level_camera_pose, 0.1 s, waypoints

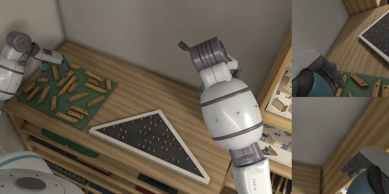R 266 823 728, 0 100 1, 78 0 63, 119, tips 21 -14 152, 30 130 154, 6 130 155. L -386 1152 1058, 0 100 -1, -95 0 -31, 44, tips 22 -25 153, 34 -89 155, 9 -90 155. Base. Camera 1391, 3 78 63, 100 -3 0
R566706432500600501578500563119t500500500i500500500m500500500 L404788514500600499405500469044t500500500i500500500m500500500 B500500500

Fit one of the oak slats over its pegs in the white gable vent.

R566706432501600501578498562119 L398804516499600499405499470040t500496500i500502500m500503500
